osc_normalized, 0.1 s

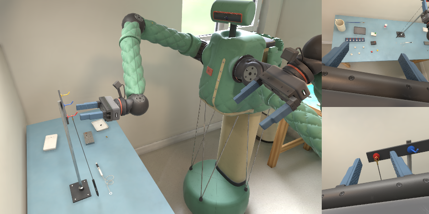R 941 260 1256, 99 0 12, 0 -100 0, 63. L 579 656 1369, 74 -19 -65, -23 -97 3, 110. Camera 1007 1002 1668, -39 -78 -50, -89 45 -1

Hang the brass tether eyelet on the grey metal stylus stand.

[-0.073, 0.004, 0.008, -0.002, 0.089, 0.001, -0.33, -0.002, -0.002, 0.002, 0.000, 0.000, 0.000, -1.00]
